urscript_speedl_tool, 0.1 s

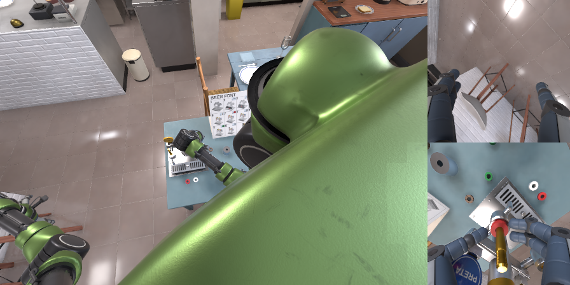R -93 817 370, -2 100 -1, -49 -2 -87, 31, tips 0 -25 130, 12 23 130, -12 24 131. L -781 771 49, -44 88 18, 64 45 -63, 126, tips 0 75 145, 12 -74 147, -12 -74 147. Base. Head -48 63. Camera 1756, 0 89 45, 100 0 0

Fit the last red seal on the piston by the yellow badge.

speedl(in_tool([-0.003, -0.002, -0.114, 0.00, 0.00, 0.00]), a=5) # right
rq_move(191) # right
set_thumb([0.000, 0.000, 0.000]) # right
set_index([0.000, 0.000, 0.000]) # right
set_middle([0.000, 0.000, 0.000]) # right
speedl(in_tool([0.000, 0.000, 0.000, 0.00, 0.00, 0.00]), a=5) # left
rq_move(0) # left
set_thumb([0.000, 0.000, 0.000]) # left
set_index([0.000, 0.000, 0.000]) # left
set_middle([0.000, 0.000, 0.000]) # left
set_base([0.000, 0.000, 0.00])
set_head([0.00, 0.00])
